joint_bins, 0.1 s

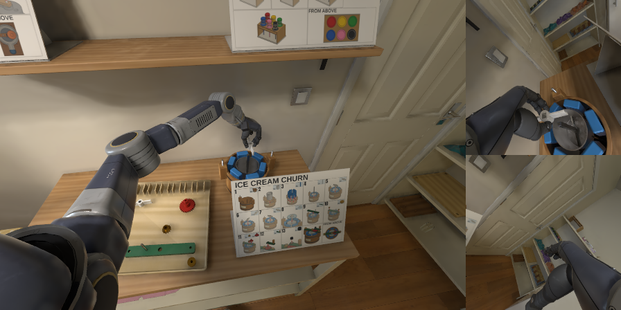R joints 105 83 -58 139 58 -85 42, 357 -402 1279, 26 -33 -91, 89 -29 36, 96, tips 15 -12 123, 21 106 124, 4 106 125, -13 107 122, -28 104 102. L joints 21 80 -77 43 91 -58 -30, 692 114 1101, -1 0 -100, -69 72 1, 16, tips 15 -32 125, 24 -63 126, 7 -62 125, -10 -43 56, -22 -42 51. Torso joints 733. Base. Camera 113 22 1598, 69 20 -69, 28 -96 0

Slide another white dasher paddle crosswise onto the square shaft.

128 128 128 128 128 128 128 255 128 128 128 128 128 128 128 128 128 128 128 128 128 128 128 132 124 129 131 129 130 126 3 128 128 128 128 128 128 128 128 128 128 128 128 128 128 128 128 128 128 128
